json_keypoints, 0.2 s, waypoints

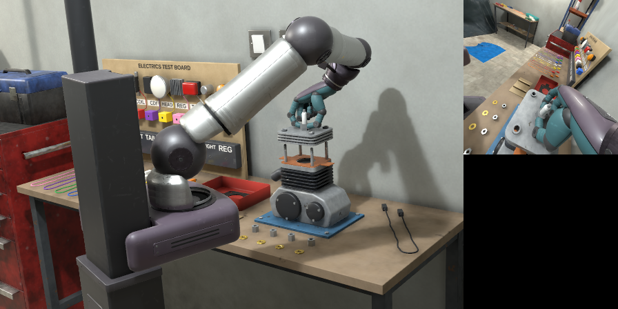R 512 155 1051, -27 -7 -96, -31 95 2, 7, tips 18 32 107, 18 62 109, 6 45 62, -10 43 55, -22 41 51. Base. Camera -523 -1169 1451, 50 82 -26, 84 -54 -7
{"arm": {"points": [543.8, 163.1, 1166.0, 516.1, 141.9, 1050.4, 507.7, 167.4, 1050.9], "thumb": [17.9, 31.8, 107.5], "index": [18.3, 62.3, 109.2], "middle": [6.4, 45.0, 62.3], "ring": [-9.9, 43.3, 55.5], "little": [-21.7, 41.5, 51.2]}, "base": [0.0, 0.0, 0.000]}

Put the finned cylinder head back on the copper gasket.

{"arm": {"points": [545.0, 163.6, 1165.0, 515.3, 145.1, 1049.8, 509.2, 164.2, 1050.1], "thumb": [21.0, 58.4, 87.5], "index": [24.2, 34.0, 86.8], "middle": [6.4, 45.0, 62.2], "ring": [-10.3, 42.8, 55.6], "little": [-21.0, 40.7, 51.9]}, "base": [-0.1, 0.1, 0.000]}
